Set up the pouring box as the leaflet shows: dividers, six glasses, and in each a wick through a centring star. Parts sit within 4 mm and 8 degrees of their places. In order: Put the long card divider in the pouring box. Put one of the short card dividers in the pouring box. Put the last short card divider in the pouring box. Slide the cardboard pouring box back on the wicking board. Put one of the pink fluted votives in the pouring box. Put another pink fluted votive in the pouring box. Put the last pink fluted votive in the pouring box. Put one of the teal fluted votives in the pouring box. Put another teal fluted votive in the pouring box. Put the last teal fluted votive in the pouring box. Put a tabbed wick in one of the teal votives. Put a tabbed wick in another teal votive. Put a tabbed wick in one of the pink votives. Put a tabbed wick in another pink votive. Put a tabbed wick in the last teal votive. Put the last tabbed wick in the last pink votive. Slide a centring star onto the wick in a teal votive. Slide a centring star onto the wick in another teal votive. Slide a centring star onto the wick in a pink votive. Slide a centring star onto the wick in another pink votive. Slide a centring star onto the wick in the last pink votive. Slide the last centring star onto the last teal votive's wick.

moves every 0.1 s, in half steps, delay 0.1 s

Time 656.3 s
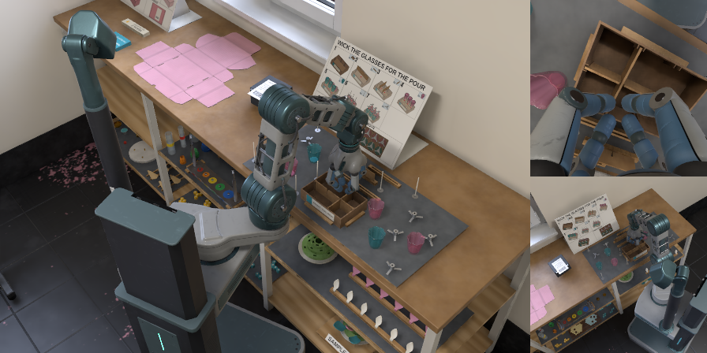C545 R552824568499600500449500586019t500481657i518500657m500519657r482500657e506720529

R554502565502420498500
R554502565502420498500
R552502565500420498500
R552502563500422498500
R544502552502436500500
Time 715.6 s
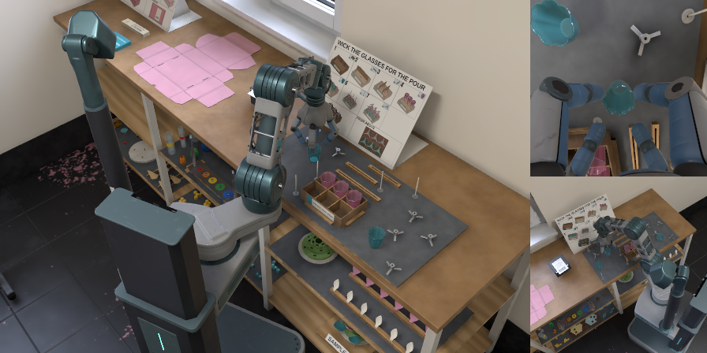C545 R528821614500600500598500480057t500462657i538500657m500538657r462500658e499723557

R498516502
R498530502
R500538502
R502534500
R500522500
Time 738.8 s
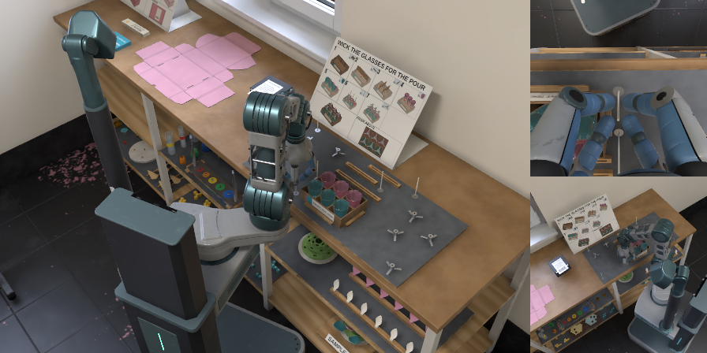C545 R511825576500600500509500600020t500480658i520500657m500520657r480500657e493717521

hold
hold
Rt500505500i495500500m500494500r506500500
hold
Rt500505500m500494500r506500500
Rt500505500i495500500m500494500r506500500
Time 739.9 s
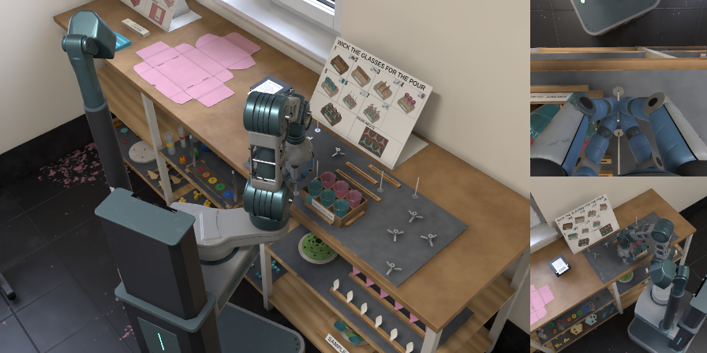C545 R511825576500600500509500600001t500490659i512500659m500510659r491500658e493717521

Rt500504497i494500496m500493496r505500497
Rt500506495i492500494m500489493r510500494
R500498500t500508495i489500493m500486492r512500493
R500486500m500488493
R500470500t500507496
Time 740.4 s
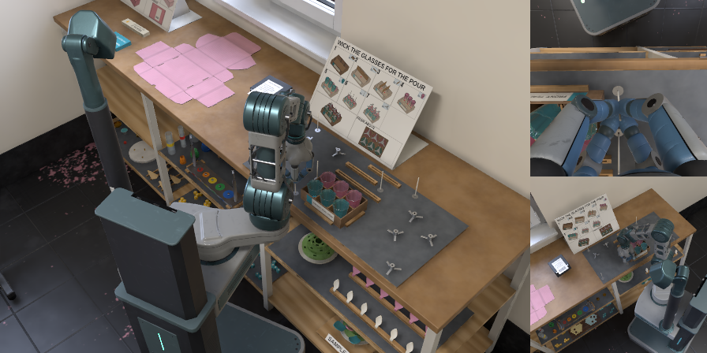C545 R511824576500600500509500600000t500492657i510500658m500508658r493500657e493717520

R502446498
R506420497
R524414484t500508496i488500493m500487492r511500493
R552428466t500509495i486500492m500485491r513500492
R577458448t500510495i485500492m500484491r514500492
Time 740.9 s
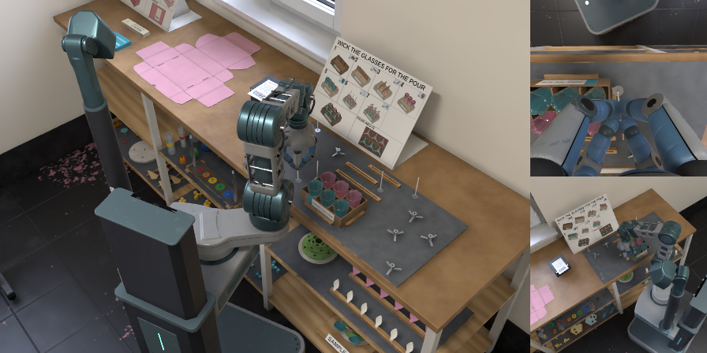C545 R516806572500600501509499600000t500492657i510500658m500508658r494500657e489717509

R594490436i485500491
R588512438
R564520456m500484490
R537518476
R515510492
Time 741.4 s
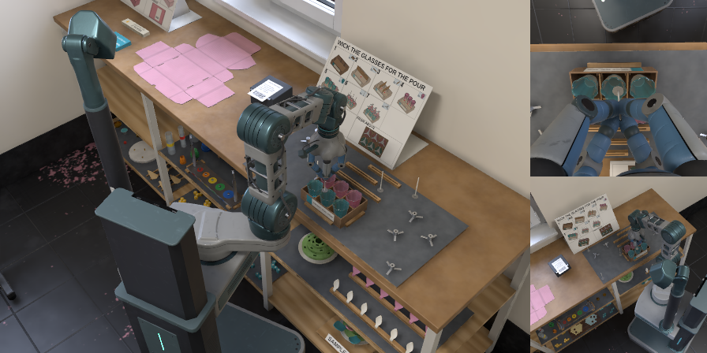C545 R535807560499600500509500600000t500492657i510500657m500508658r494500657e491717508

Rt500506496i489500494m500488493r509500495
hold
hold
R498510498502500498500t500507497m500488494
R498524498503500495500
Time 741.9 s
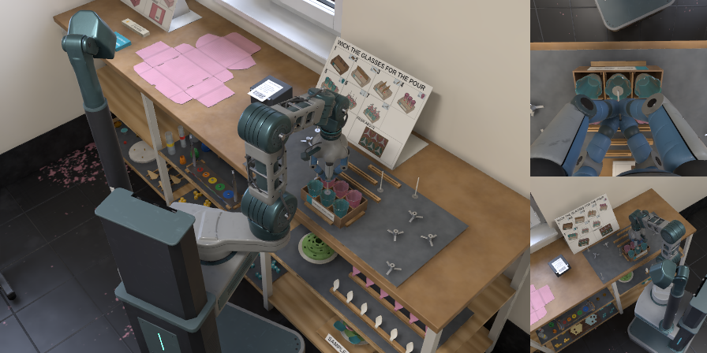C545 R535808559500600500509499600000t500492657i510500658m500508658r494500657e491717508

R500540498
R500552500
R500552500t500508496i487500493m500486492r510500494
R500544500t500509495i486500492m500485491r512500493
R500532500t500510494i484500491m500483490r513500492
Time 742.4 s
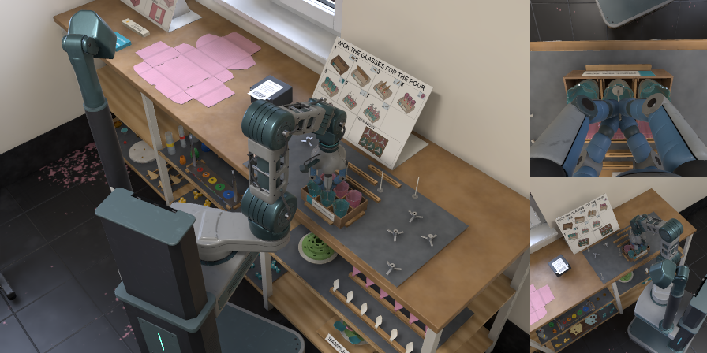C545 R535820559502600501509499600000t500492657i510500657m500508658r494500657e494717511

R500520500
R500508500t500508496i487500493m500486492r511500494
R500502500t500506497i489500494m500488493r508500495
Ri488500494m500487493r509500495
Ri489500494m501488493
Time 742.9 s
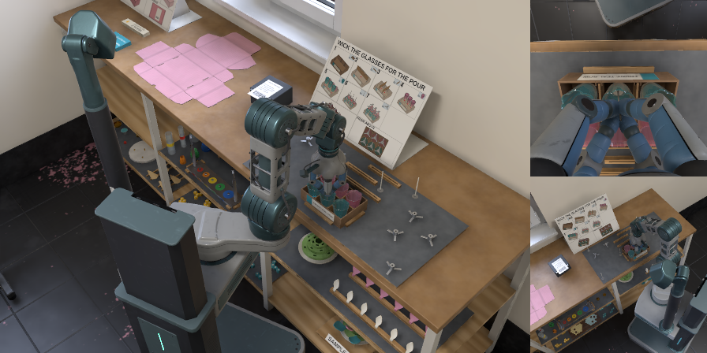C545 R535823559502600502509498600000t500492657i510500658m500508658r494500657e495717512

Rt500508496i487500493m501486492r510500494
Rt500504498i493500497m500493496r505500497
Rt500499500i499500500m500500501r499500500
Rt500498500i502500500m500502500r498500500
Rt500496500i504500500m500504500r496500500
Rt500493500i507500500m500508499r492500500
Ri506500499m500507499
Rt500497500i502500499m500504499
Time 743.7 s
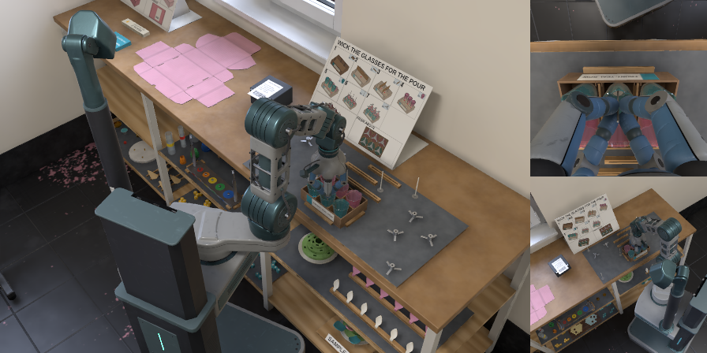C545 R535823559502600502509498600011t500485658i517500658m500515658r486500657e495717512

Ri499500500
R500488500
R500468500
R498456500e490498475
R498456500
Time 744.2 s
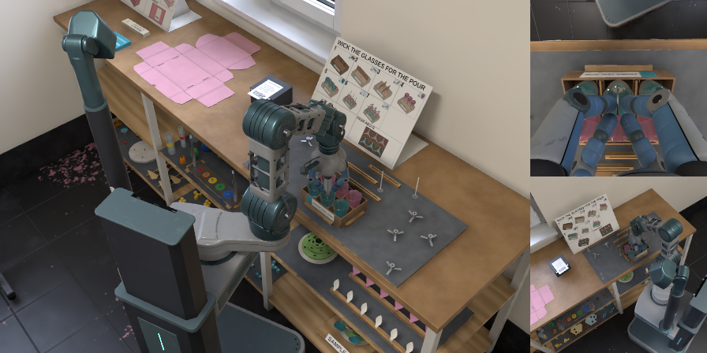C545 R535817559502600502509498600013t500484658i516500658m500516657r484500657e494717509

R489468510500500502500
R470486531m500499500
R447498554
R424500574
R410500586
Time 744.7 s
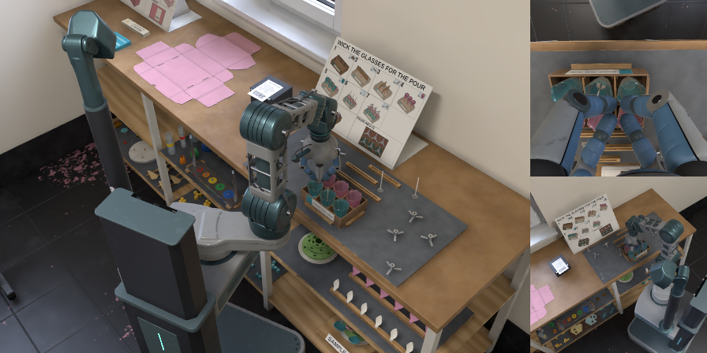C545 R525813570502600502509498600013t500484658i516500658m500516657r484500657e492717512

R404502591498500502500
R405504593
R405506595
R405508593
R407510593
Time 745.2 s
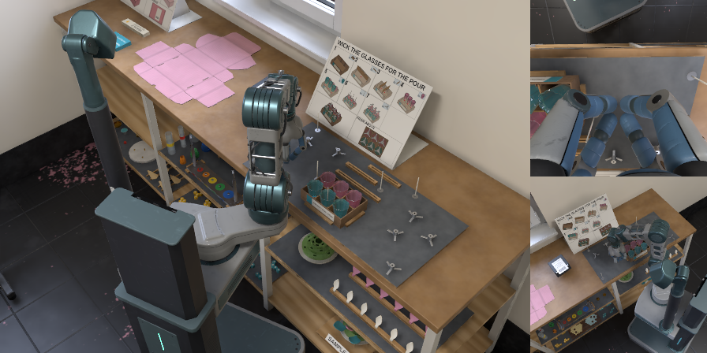C545 R500814594501600500509500600012t500484658i516500658m500516657r484500657e490717530

R408508590500500502500
R410508588
R424506574
R447504550
R472502526
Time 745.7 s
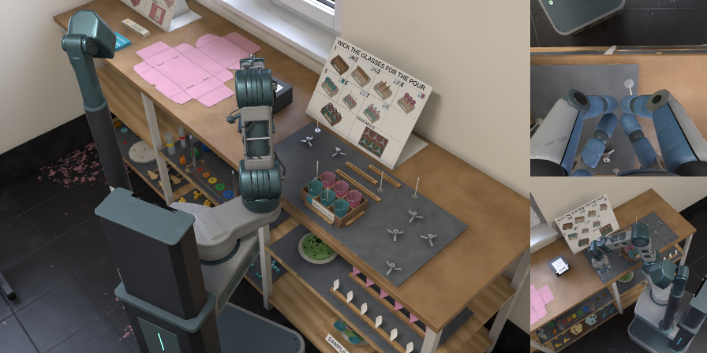C545 R479816615500600500509500600012t500484658i516500658m500516657r484500657e484719550

R489500510
hold
hold
hold
hold
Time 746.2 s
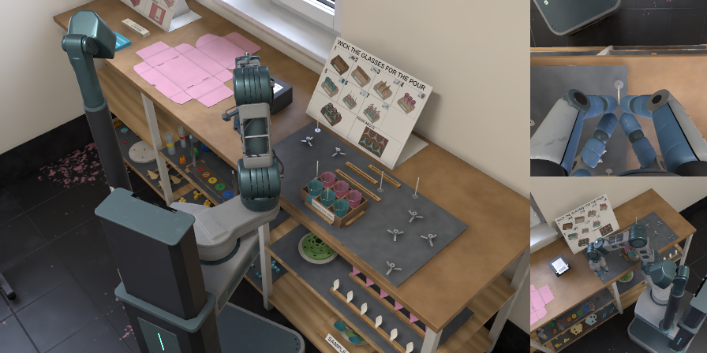C545 R478816616500600500509500600012t500484658i516500658m500516657r484500657e483719551

hold
R500504500
R498510502
R498522500
R500530500
R502530500
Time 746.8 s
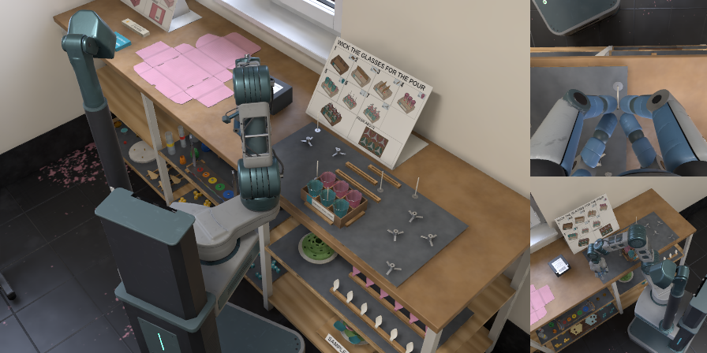C545 R478821616500600500509500600012t500484658i516500658m500516657r484500657e483720553

R502526500
R500518498
R500512500
R500506500
R500502500
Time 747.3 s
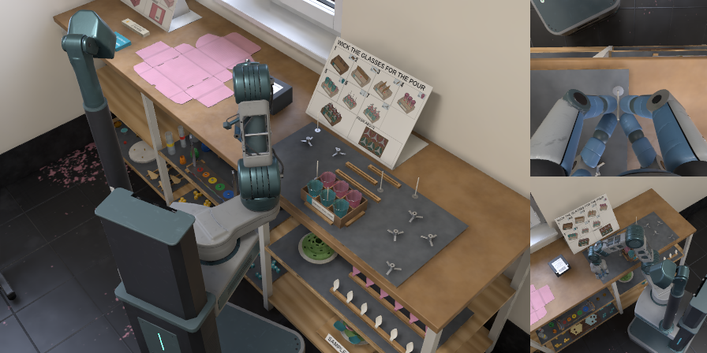C545 R478825616500600500509500600012t500484658i516500658m500516657r484500657e483720555

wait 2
Rt500505500i494500500m500495500r505500500
hold
Rt500506500i494500500m500495500r505500500
Rt500506500i494500500m500495500r505500500
Rt500506499i494500499m500494500r506500500
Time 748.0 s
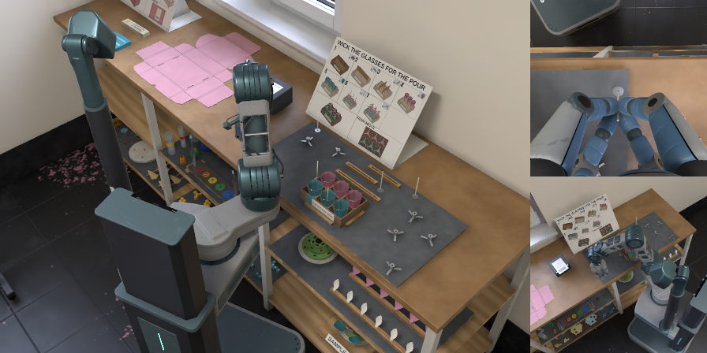C545 R478825616500600500509500600004t500488658i512500659m500512658r488500658e483720555

Rt500504498i496500498m500495499r505500499
Rt500507496i490500495m500492496r508500496
Rm500492495
Rt500509496i487500493m500488493r511500493
R500498500t500512494i482500490m500483490r516500490
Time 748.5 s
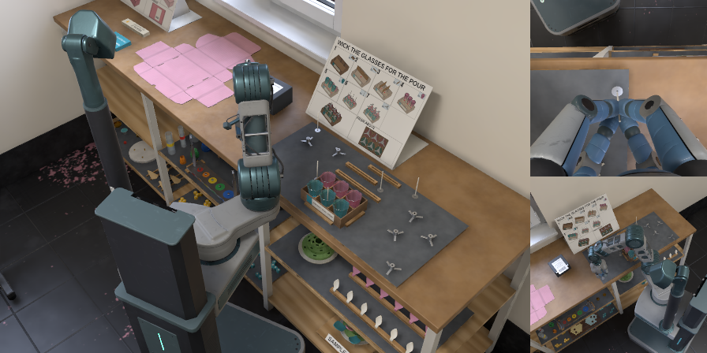C545 R478825616500600500509500600000t500492658i509500658m500509658r491500658e483720555

R500486500
R502466498r515500491
R512442488
R530422471
R555426449498500500500
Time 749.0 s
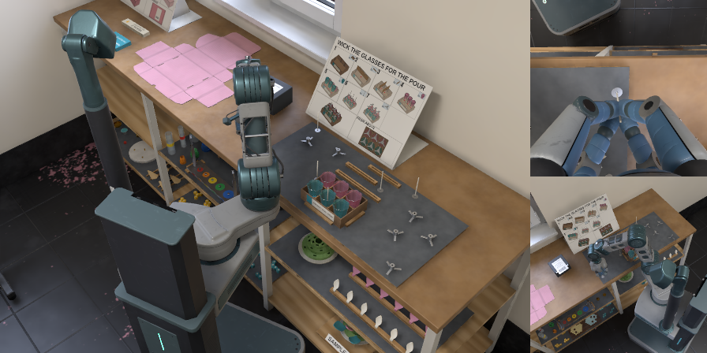C545 R479816614500600501509499600000t500493657i508500658m500509658r492500657e485718547

R578454428e532494414
R595480415e532496414
R600494408e524496416
R598498409e517498423
R598500409
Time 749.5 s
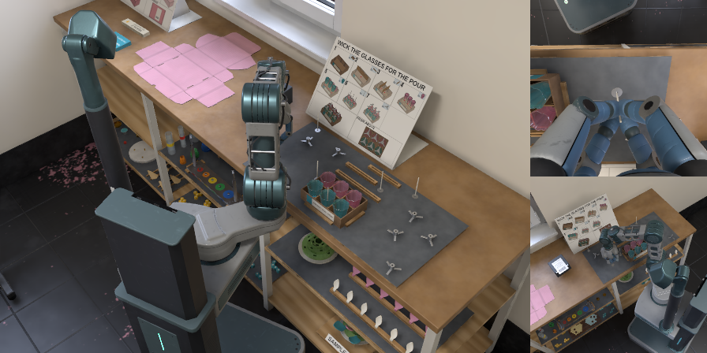C545 R501807594500600500509500600000t500493657i508500658m500509658r492500657e491717525

R596500411
R592500414
R576500428
R555500449i482501490r515501492
R530500473i482501490m499483491r515501492
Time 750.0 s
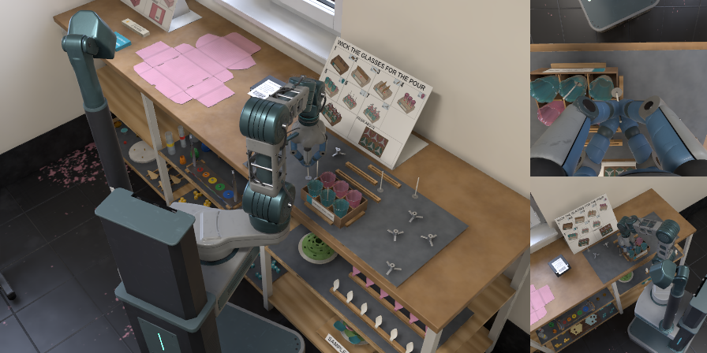C545 R524807572499600500509500600000t500493657i508500658m500509658r492500657e492717512

R513500490i482501490m499483491r515501492
Ri482502490m499483490r515501491
Ri482502490m499483490r515502491
Ri482502490m499483490r515502491
R498502500i482502489m499483490r515502491
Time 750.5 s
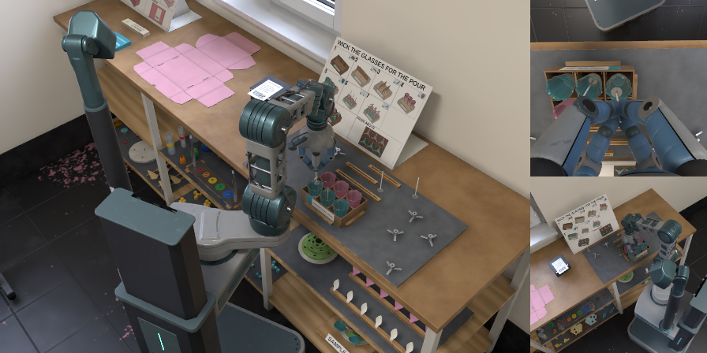C545 R526807570500600500509500600000t500493657i508500659m500509658r492500657e492717512

R498512500502500502500i482502489m499483490r515502491
R498524500507500505500i482502489m499483490r515502491
R500540498i482502489m499483490r515502491
R500550498i482502489m498483490r515502491
R500552500i482502489m498483490r515502491
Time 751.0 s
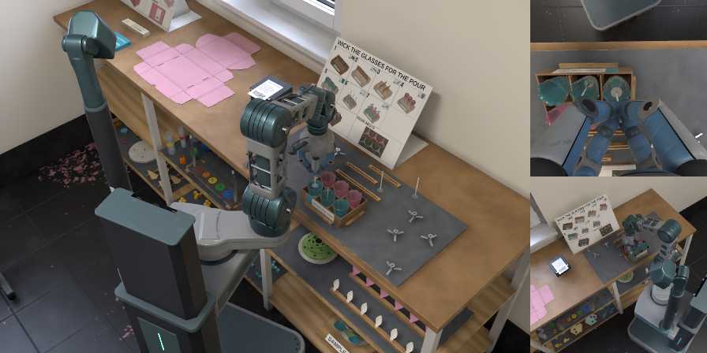C545 R526814570498600503509497600000t500493657i508500659m500509658r492500658e493717514

R500546500i482502489m498483490r515502491
R500532500t499510495i482502489m498483490r515502491
R500520500i483502489m498483490r515502491
Ri483502489m498483489r515502491
Ri483502489m498483489r515502491
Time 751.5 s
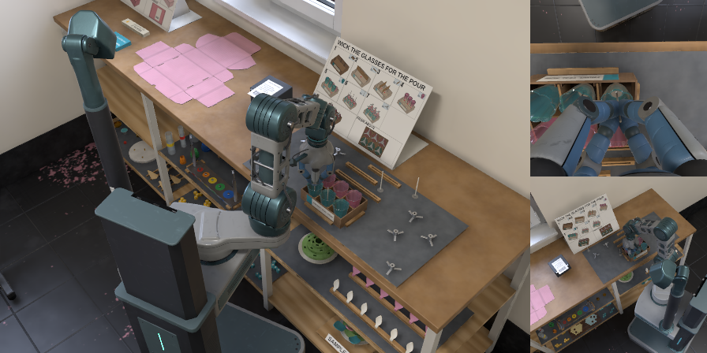C545 R526823570498600503509497600000t500493658i508500658m500509658r492500658e496717517

Ri483502490m498483490r515502492
Ri483503490m498483490r515503491
Ri483503490m498483490r515503491
Rt500505497i491501495m499491495r508501495
Rt500499500i500500499m500499500r500500501
Rt500498500i502500500m500502500r498500500
Rt500496500i504500500m500504500r496500500
R500502500t500492499i508500499m500508499r492500499
Rt500492499i507500499r492500499
Rt500495500i504500500m500503500r496500500
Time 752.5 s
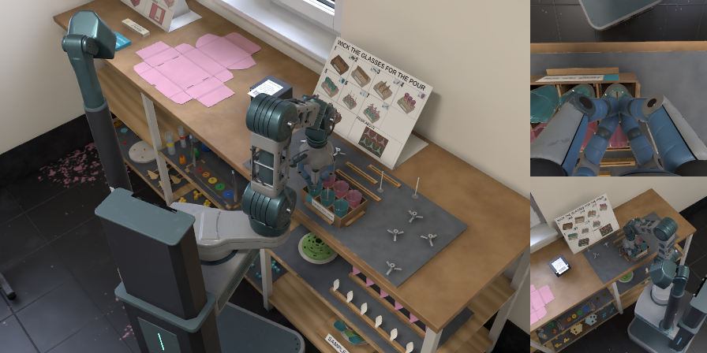C545 R526823570498600503509497600010t500486657i514500658m500515658r486500658e496717517

Rt500499500i501500500
R500488500i499500500m500499500
R500468500r501500500
R500454502
R501454504
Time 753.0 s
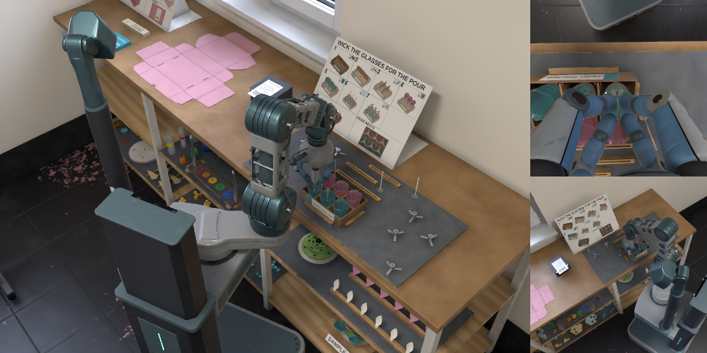C545 R526819570498600503509497600014t500484657i516500658m500517658r484500658e494717515

R503466522m500499500
R507486546498500500500
R510504567496500499500
R512516583495500497500
R512516579497500496500
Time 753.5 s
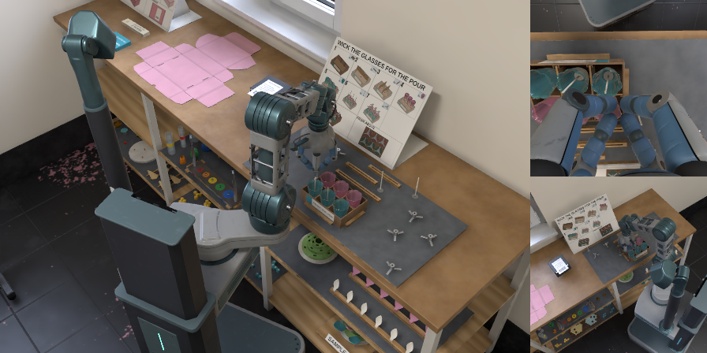C545 R528814581498600501509499600013t500484657i516500658m500516658r484500657e497718526

R509514557
R504510530500500498500
R501504510
R501500504
hold
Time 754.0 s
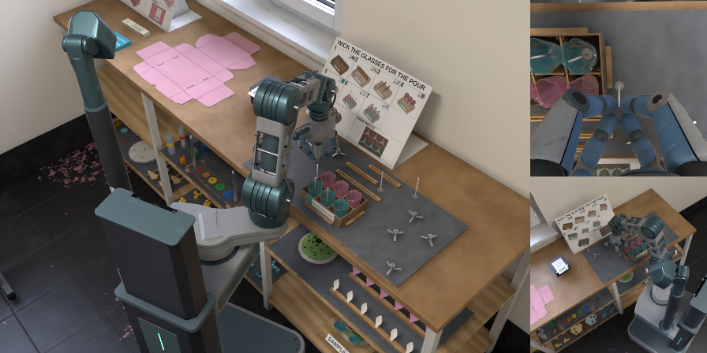C545 R529817591500600500509500600013t500484657i516500658m500516658r484500657e499719534

hold
R498504500
R498510500
R500520502
R500528500
R500532500
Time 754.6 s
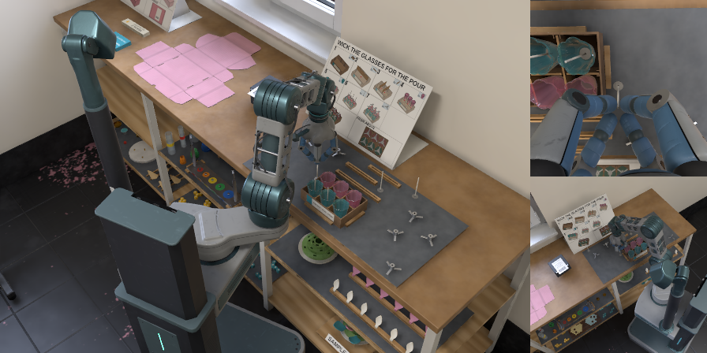C545 R529819591500600500509500600013t500484657i516500658m500516658r484500657e500720536

R500528500
R500518500
R500510500
R500504500
hold
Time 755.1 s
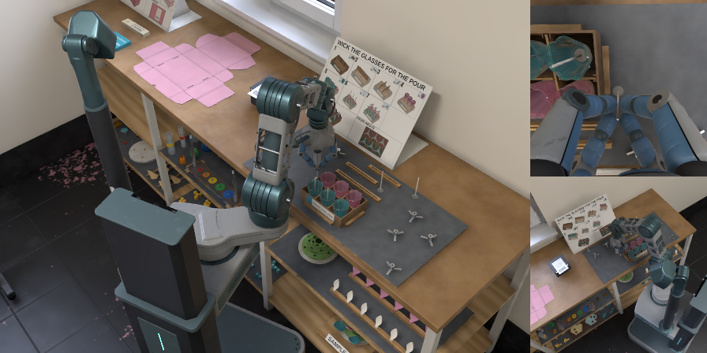C545 R529825591500600500509500600013t500484657i516500658m500516658r484500657e501721538

hold
Rt500504500i495500500m500494500r505500500
hold
Rt500504501i494500500m500494500r505500500
Rt500504501i494500500m500494500r505500500
Rt500505500i493500499m500494499r506500499
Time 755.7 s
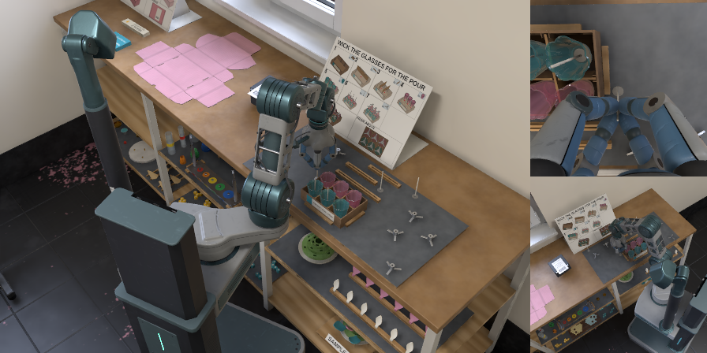C545 R529825591500600500509500600005t500487658i512500658m500512659r488500658e501721538

Rt500505499i495500498m500496498r505500499
Rt500506497i491500495m500490495r508500496
Rt500506496r509500495
Rt500507496i489500494m500489494r509500495
Rt500509495i486500492m500485492r514500492
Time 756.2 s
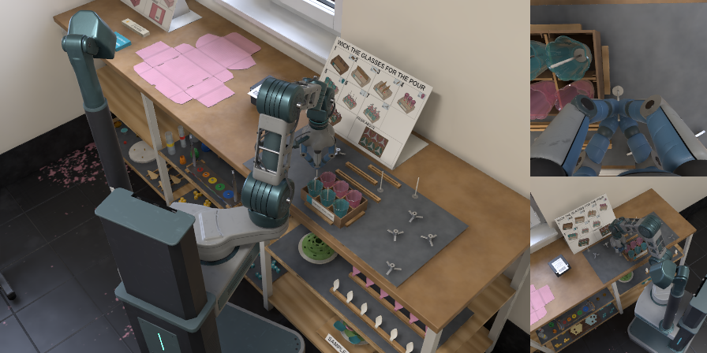C545 R529825591500600500509500600000t500491657i509500658m500509658r491500658e501721538

R500496500t500511495i483500491m500482490r516500491
R500482500
R500464500r516500491
R500438500t500510494
R502422498
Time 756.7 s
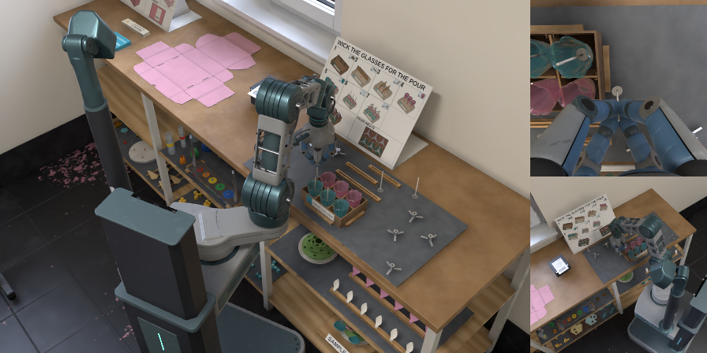C545 R529820591500600500509500600000t500492658i508500658m500508658r492500658e499719534

R506432489e493494465
R513454478
R526476458
R533492447
R529502451
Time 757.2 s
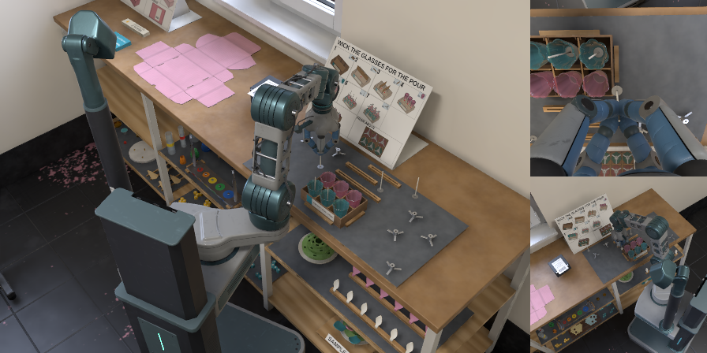C545 R533807585500600500509500600000t500492657i508500658m500508658r492500658e498718525

R521506467
R510504484
hold
hold
hold
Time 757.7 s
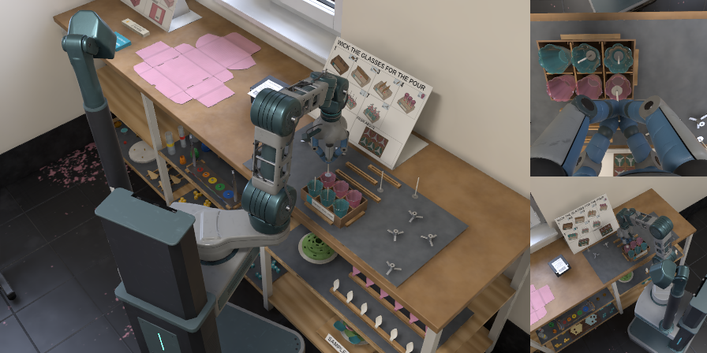C545 R537807579500600500509500600000t500492657i508500658m500508658r492500658e498718523

R500512500504500499500
R500526498510500501500
R499542496
R500550498
R500552502
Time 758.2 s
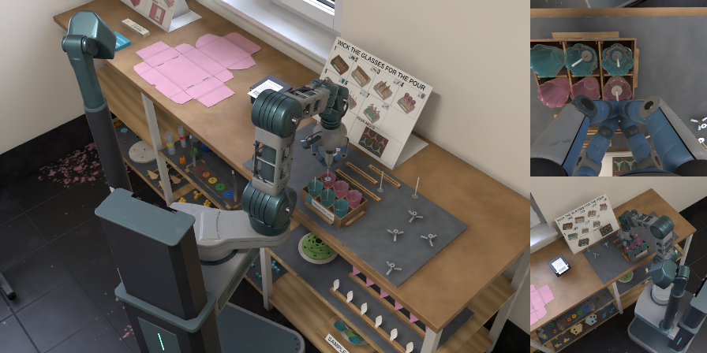C545 R537815579500600504509496599000t500492657i508500658m500508658r492500658e499718523

R500546500
R500532498
R500518500
R500508500
hold
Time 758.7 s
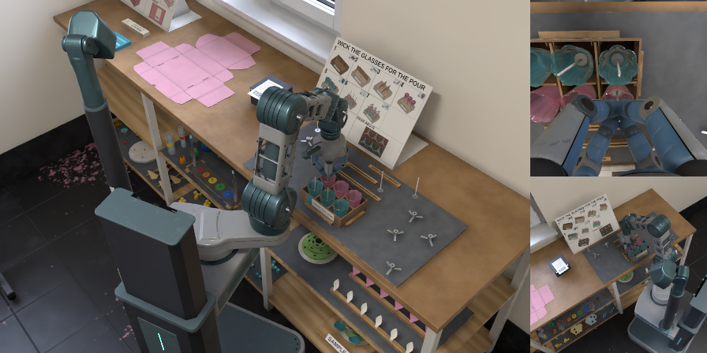C545 R537823579500600504509496599000t500492657i508500658m500508658r492500658e502719526

hold
Rt500505498i491500495m500491495r508500496
Rt500501500i499500500m500499500r501500500
Rt500498500i502500500m500502500r498500500
Rt500496500i504500500m500504500r496500500
Rt500492499i508500499m500508499r493500499
Rm500508499r493500499
Rt500497500i504500499m500504499r496500500
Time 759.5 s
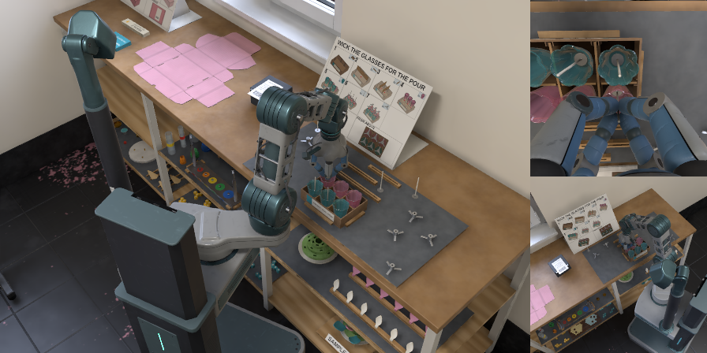C545 R537823579500600504509496599012t500484657i515500658m500515658r485500657e502719526

hold
R500494500
R500486500
R498472500
R498458500
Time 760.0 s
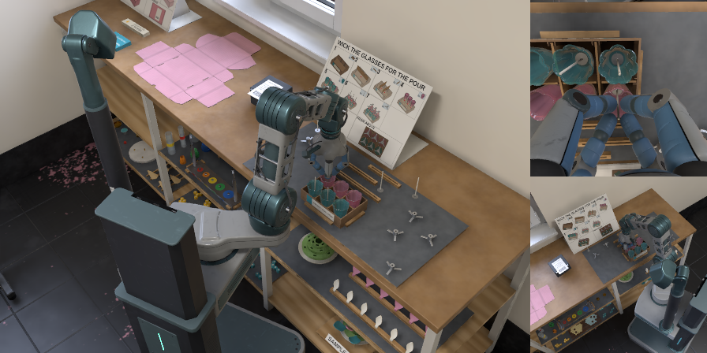C545 R537820579500600504509496599013t500484657i516500657m500517657r483500658e501719525

R499454510
R500462526
R498476557
R495492590498500500500
R495502614
